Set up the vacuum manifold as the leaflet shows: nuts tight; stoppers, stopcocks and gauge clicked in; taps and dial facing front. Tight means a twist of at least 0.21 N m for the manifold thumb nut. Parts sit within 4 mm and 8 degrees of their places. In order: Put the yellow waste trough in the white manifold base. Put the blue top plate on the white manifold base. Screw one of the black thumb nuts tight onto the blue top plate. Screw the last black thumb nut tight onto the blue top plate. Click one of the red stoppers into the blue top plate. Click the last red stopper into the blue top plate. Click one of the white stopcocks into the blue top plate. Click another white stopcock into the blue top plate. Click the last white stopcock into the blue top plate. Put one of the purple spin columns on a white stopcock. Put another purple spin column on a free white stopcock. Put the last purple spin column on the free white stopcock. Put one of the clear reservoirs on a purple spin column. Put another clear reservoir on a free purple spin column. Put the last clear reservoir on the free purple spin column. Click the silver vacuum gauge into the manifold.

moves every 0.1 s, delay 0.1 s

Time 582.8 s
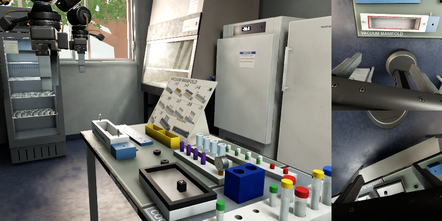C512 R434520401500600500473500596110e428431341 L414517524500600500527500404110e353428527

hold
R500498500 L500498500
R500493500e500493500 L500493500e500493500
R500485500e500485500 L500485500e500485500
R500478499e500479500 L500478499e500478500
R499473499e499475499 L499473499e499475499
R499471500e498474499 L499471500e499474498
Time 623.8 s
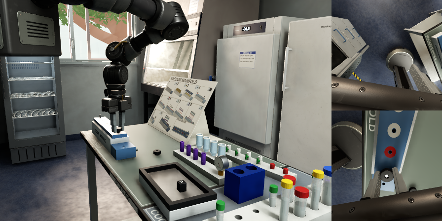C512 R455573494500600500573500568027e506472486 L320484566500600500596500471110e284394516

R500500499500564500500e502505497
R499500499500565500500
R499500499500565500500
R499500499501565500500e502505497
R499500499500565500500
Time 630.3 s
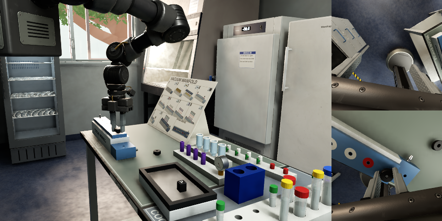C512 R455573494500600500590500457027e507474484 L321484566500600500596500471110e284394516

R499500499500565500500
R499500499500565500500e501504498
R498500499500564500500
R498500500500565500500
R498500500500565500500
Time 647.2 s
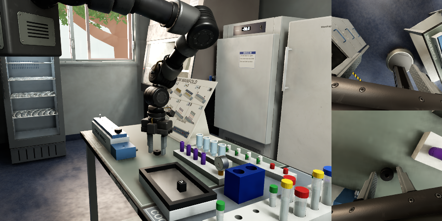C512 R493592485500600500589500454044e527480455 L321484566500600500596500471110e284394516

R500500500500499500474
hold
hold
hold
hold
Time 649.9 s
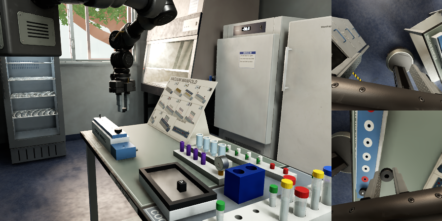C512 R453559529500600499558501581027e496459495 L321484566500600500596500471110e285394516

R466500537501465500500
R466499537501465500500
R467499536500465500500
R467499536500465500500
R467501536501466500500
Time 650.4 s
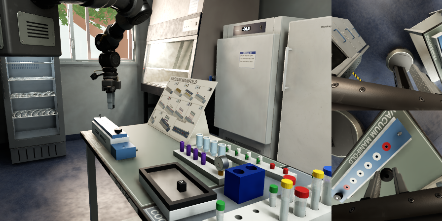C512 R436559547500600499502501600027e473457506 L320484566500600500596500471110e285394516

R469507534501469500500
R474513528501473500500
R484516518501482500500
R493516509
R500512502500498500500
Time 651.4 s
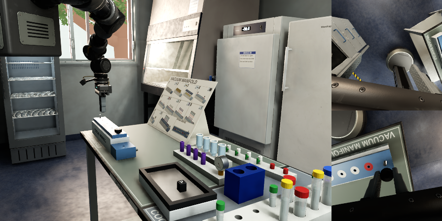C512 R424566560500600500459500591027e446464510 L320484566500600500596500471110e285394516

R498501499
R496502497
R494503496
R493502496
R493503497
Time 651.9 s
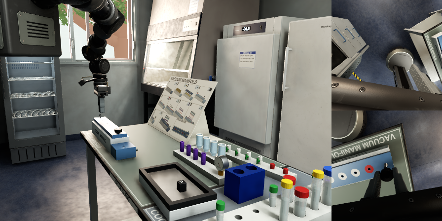C512 R423567559500600500459500591027e446465510 L321484566500600500596500471110e284394516

R494503497
hold
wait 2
R500500500
R500501500
R500503500
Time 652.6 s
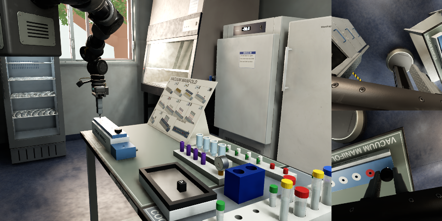C512 R421568558500600500459500591027e445465510 L320484566500600500596500471110e284394516

R500506500
R500508500
R500509499
R500508500
R500506500
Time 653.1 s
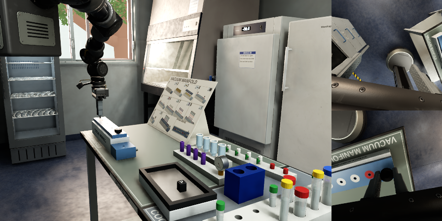C512 R421571558500600500459500591027e444468510 L321484566500600500596500471110e284394516

hold
hold
hold
hold
R499501500500524500500e502511498
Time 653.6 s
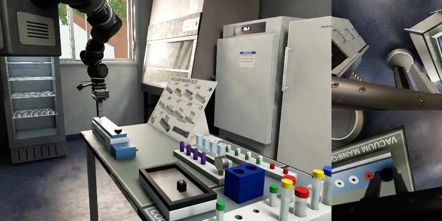C512 R421572558500600500459500591027e443469510 L321484566500600500596500471110e284394516

R499501500500549500500
R499501500500563500500
R499501500500564500500
R499501500500565500500
R499501500500565500500
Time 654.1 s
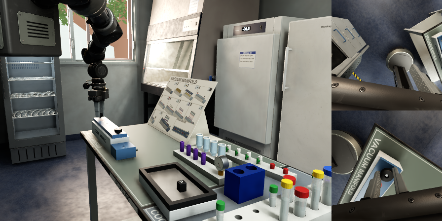C512 R421572559500600500541500591027e444475509 L321484566500600500596500471110e284394516

R499501499500565500500
R499501499500565500500
R499501499500565500500
R499501499500565500500
R499501499500565500500
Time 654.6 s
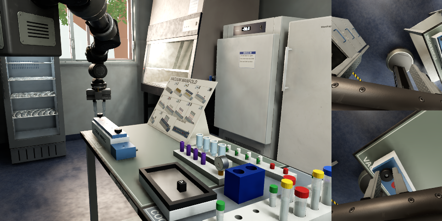C512 R421572559500600500600500506027e444480508 L321484566500600500596500471110e284394516

R499501499500566500500
R499501499500565500500
R499501499500565500500
R499501499500564500500
R498501499500565500500
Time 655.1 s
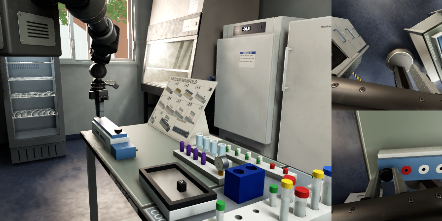C512 R421572559500600500551500414027e443484507 L321484566500600500596500471110e284394516

R498501499500565500500
R498501499500564500500
R498501499500565501500
R498501500500565501500
R498501500500565500500
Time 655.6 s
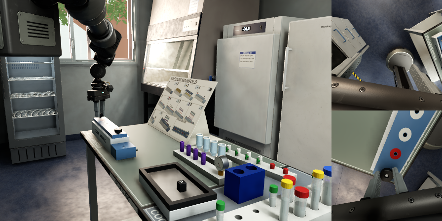C512 R421573559500600500447500415027e443487506 L321484566500600500596500471110e284394516

R498500500500565500500
R498500500500565500500
R499500500500561500515
R499500500501541500509
R499500500501519500500
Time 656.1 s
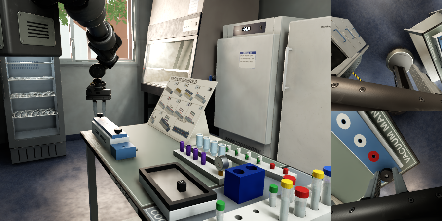C512 R421573558500600500400500503027e443489505 L321484566500600500596500471110e284394516

hold
R500500500500496500500
R500500500500475500500
R500499500500453500500
R500499500500439500500
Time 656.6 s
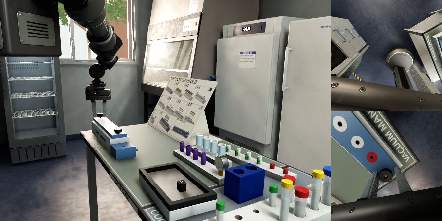C512 R420573559500600500400500491036e444490505 L320484566500600500596500471110e284394516

R500499500500436500500
R500500500499435500500
R500499500500435500500
R500499500500435500500
R501500499500436500500
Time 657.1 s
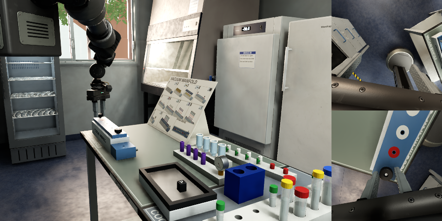C512 R420572559500600500462500407036e443487506 L320484566500600500596500471110e284394516

R500500500500435500500
R500500500500435500500
R500500500500434500500
R500500500500435500500
R500499500500435500500
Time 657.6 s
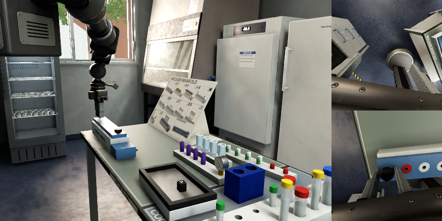C512 R421573558500600500566500425036e443485506 L320484566500600500596500471110e284394516

R500499500500435500500
R501500499500435500500
R501500500500436500500
R500500500500435500500
R499499501500435500500
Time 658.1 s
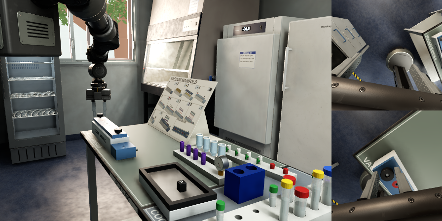C512 R421573558500600500597500525036e443482507 L320484566500600500596500471110e284394516

R500499500500435500500
R500500500500435500500
R501500500500436500500
R500500500500436500500
R500499500500435500500
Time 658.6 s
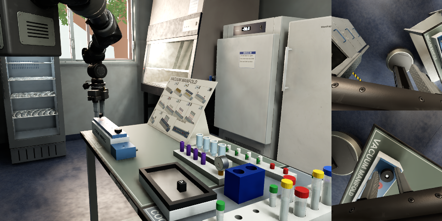C512 R421572559501600500522500598036e444476509 L320484566500600500596500471110e284394516

R500499499500439500484
R500500499500460500500
R500500500499483500500
hold
R500500500500500501500
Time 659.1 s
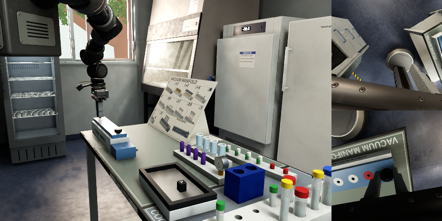C512 R421572558500600500454500589027e444471510 L321484566500600500596500471110e284394516

hold
R500500500500500500490
hold
hold
hold
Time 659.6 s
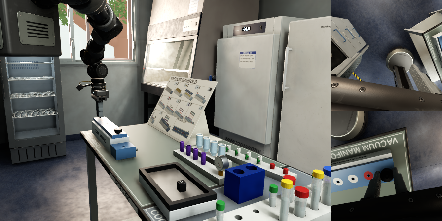C512 R421572558500600500454500589027e444471510 L320484566500600500596500471110e284394516

R500500500500525500500
R500500500500550500500
R500500500500563500500
R500500500500565500500
R500500500500565500500
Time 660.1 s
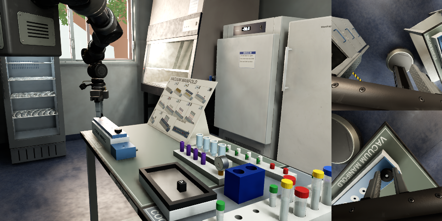C512 R421572559500600500516500599027e444474509 L321484566500600500596500471110e284394516

R500500499500565500500
R500500499500565500500
R499500499500565500500
R499500499500565500500
R499500498500564500500
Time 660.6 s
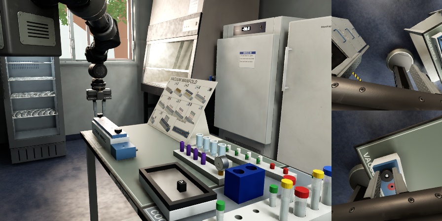C512 R421572559500600500596500530027e444480508 L321484566500600500596500471110e284394516

R499500498500564500500
R499500498500565500500
R498500498500565500500
R498500498500564500500
R498500499500565500500
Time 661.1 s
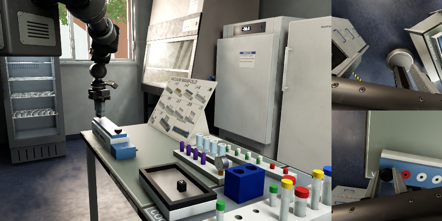C512 R421573559500600500570500428027e443484507 L321484566500600500596500471110e284394516

R498500499500565500500
R497500499500565500500
R497500499500564500500
R497500499500564501500
R497500500500564501500
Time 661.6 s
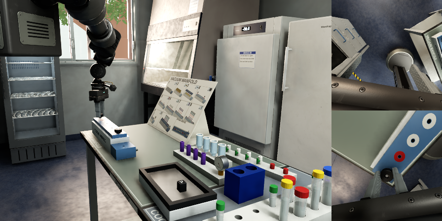C512 R421573558501600500467500406027e443487506 L321484566500600500596500471110e285394516

R497500500500565500500
R498500500501565500500
R498500501501565500500
R498501501501560500514
R498500501501540500509
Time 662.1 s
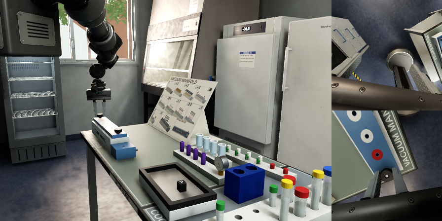C512 R421573558500600499401500486027e444489505 L321484566500600500596500471110e284394516

R498500501501518500500
R499500501500504500500
R501500500500496500500
R501500500500475500500
R501500500500452500500
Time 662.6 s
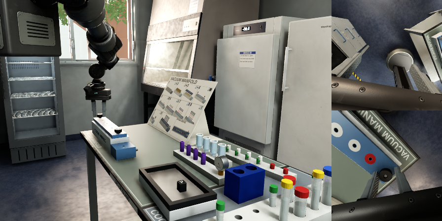C512 R420573559500600500400500507036e443490504 L320484566500600500596500471110e284394516

R500499500500439500500
R499499500500435500500
R500500500500435500500
R500500500500435500500
R501500500500436500500
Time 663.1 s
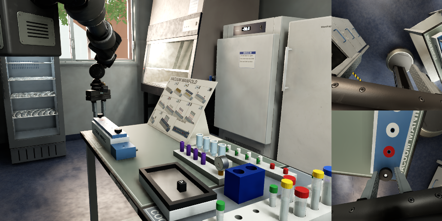C512 R420573558500600500443500418036e443488505 L320484566500600500596500471110e284394516

R500499500500435500500
R500500500500435500500
R500500500500435500500
R500500500500435500500
R500499500500435500500
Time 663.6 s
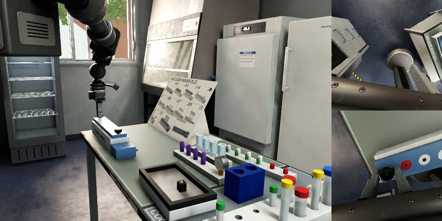C512 R421573559500600500547500412036e443486506 L320484566500600500596500471110e284394516

R500500500500435500500
R500499500500436500500
R500500500500436500500
R500500500500436500500
R500500500500435500500
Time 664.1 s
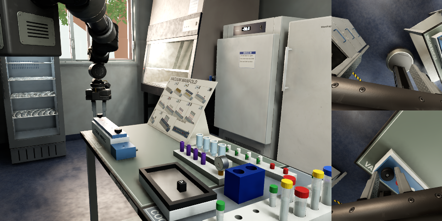C512 R421573559500600500600500502036e443483507 L320484566500600500596500471110e284394516

R500499500500434500500
R500499500500435500500
R500500500500435500500
R500500500500436500500
R500500500500436500500
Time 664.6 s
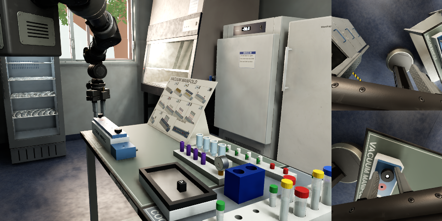C512 R420573559500600500542500591036e444478508 L320484566500600500596500471110e284394516

R500499500500435500500
R500500499500439500484
R501499500500460500500
R500500499500482500500
hold
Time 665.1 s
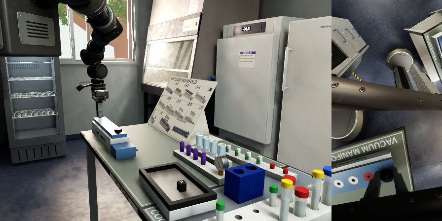C512 R421573558500600500455500589027e444472509 L320484566500600500596500471110e284394516

hold
hold
R500500501500525500490
R500500501500550500500
R500500501500564500500
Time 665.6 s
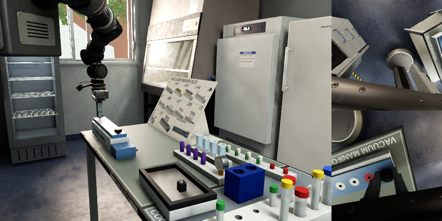C512 R421573558500600500472500596027e444473509 L320484566500600500596500471110e284394516

R500500500500565500500
R500500500500565500500
R500500499500565500500
R500500499500565500500
R500500499500564500500
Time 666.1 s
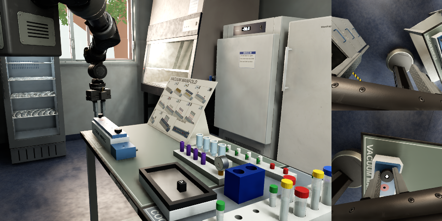C512 R421573559500600500574500568027e443479508 L320484566500600500596500471110e284394516

R500500498500565500500
R499500498500565500500
R499500498500565500500
R499500498500564500500
R498500498500564500500
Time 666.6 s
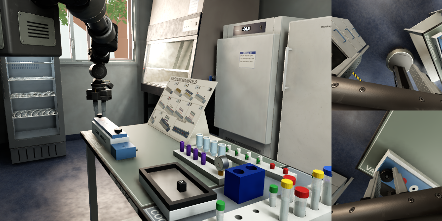C512 R421573559500600500594500465027e442483507 L321484566500600500596500471110e284394516

R498500498500565500500
R498500498500565500500
R497500499500565500500
R497500499500565500500
R497500499500565500500
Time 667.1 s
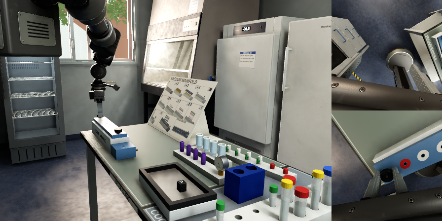C512 R421573559500600500511500401027e443486506 L321484566500600500596500471110e285394516

R497500499500564500500
R496500500500564500500
R496500500500565500500
R497500501501565500500
R498500501501565500500
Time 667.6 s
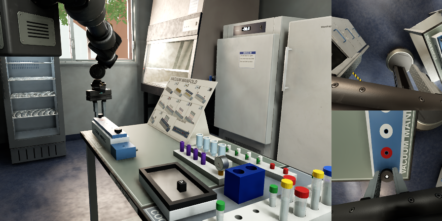C512 R421573558500600499416500445027e443489505 L321483566500600500596500471110e284394516

R498500501501561500514
R498500501501540500508
R499500501501517500500
hold
hold
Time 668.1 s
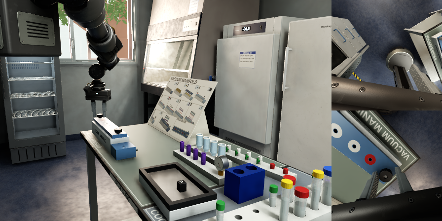C512 R420573558500600500401500511035e444491504 L320484566500600500596500471110e284394516

hold
R500500500500496500500
R499500500500476500500
R499499500500453500500
R500499500500439500500
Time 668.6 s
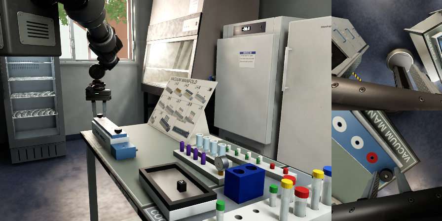C512 R420573558500600500400500491035e444491504 L320484566500600500596500471110e284394516

R501499500500435500500
R501500500500434500500
R500500500500435500500
R499500500500435500500
R500499500500435500500
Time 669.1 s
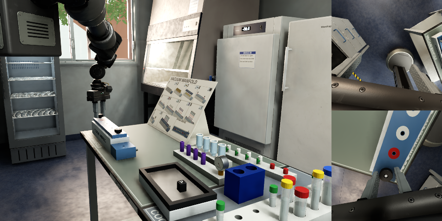C512 R421573558500600500462500407035e443489505 L321484566500600500596500471110e284394516

R500499500500436500500
R500500500500435500500
R500500500500436500500
R501500500500435500500
R500500500500435500500
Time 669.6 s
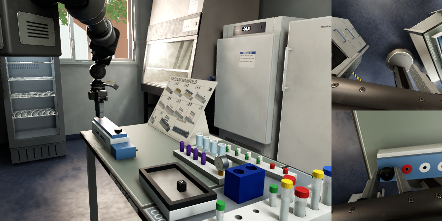C512 R421573558500600500565500424035e443486506 L320484566500600500596500471110e284394516

R500500500500435500500
R500499500500436500500
R500499500500435500500
R500499500500435500500
R500500500500435500500
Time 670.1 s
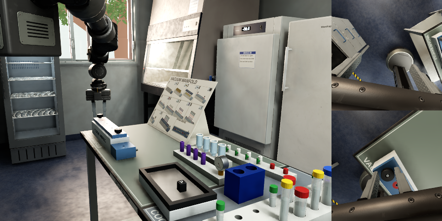C512 R420573559500600500597500525035e443483507 L320484566500600500596500471110e284394516

R500500500500435500500e503487503
R500500500500436500500
R501500499500436500500
R500500500500436501500
R500499500500436500500
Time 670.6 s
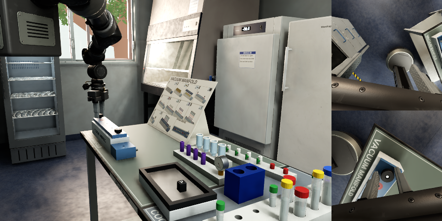C512 R420573558500600500521500598035e444477508 L320484566500600500596500471110e284394516

R500499500500440500484
R500500500500460500500
R500500500500482500500
hold
hold
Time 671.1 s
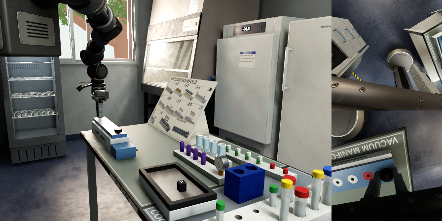C512 R421573558500600500454500589027e443472509 L320484566500600500596500471110e284394516

hold
hold
R500500500500500500490
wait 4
R499500500500525500500
R499500500500549500500
R499500500500563500500
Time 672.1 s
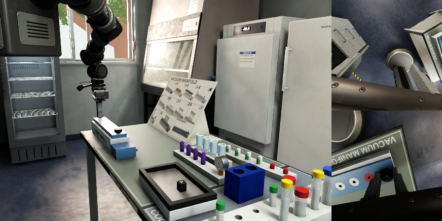C512 R421573558500600500473500596027e443472509 L321484566500600500596500471110e284394516

R500500500500565501500
R500500500500566500500
R500500500500565500500
R499500499501564500500
R499500499501565500500
